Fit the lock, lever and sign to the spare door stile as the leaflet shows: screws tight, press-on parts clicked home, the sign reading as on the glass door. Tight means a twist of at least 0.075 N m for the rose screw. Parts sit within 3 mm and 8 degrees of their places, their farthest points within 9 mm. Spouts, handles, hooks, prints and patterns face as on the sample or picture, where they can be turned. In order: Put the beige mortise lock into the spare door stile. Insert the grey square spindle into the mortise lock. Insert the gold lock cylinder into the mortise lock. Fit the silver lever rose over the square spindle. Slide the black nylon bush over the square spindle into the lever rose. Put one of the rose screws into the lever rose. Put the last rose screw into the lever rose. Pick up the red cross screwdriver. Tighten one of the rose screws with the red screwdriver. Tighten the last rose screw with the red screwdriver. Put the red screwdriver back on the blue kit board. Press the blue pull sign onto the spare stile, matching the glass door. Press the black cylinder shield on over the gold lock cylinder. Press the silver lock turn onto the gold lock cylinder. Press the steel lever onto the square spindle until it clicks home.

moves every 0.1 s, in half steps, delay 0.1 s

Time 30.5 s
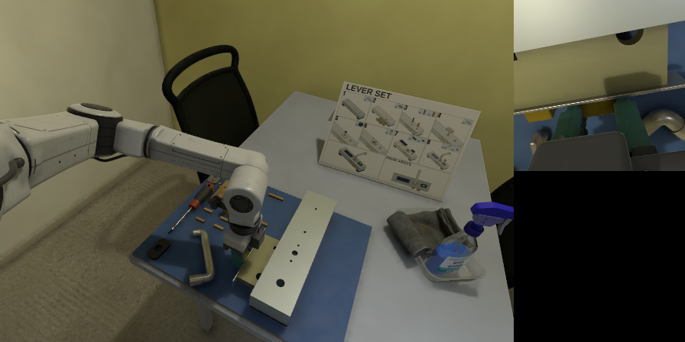C540 R506656345499600501455500411030e429583370

R537496481
R531496486500500496500
R527496486
R523494488
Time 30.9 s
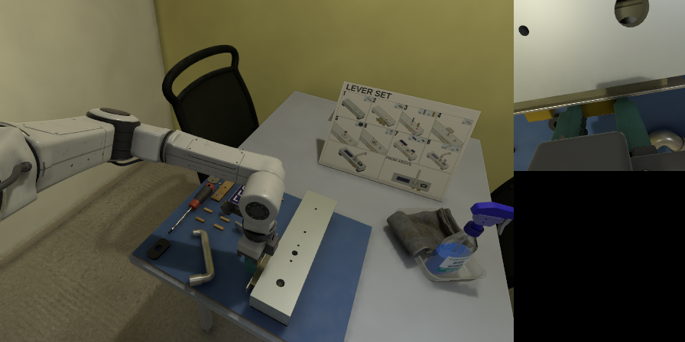C540 R512656342500600500455500411030e436584370

R513496491
R504496498
hold
hold
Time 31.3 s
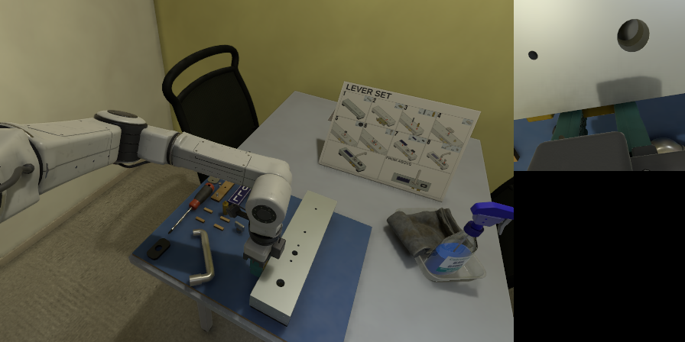C540 R514656341500600501454500411030e437585370

hold
R500498500500500500510
R500500500500500500507
hold
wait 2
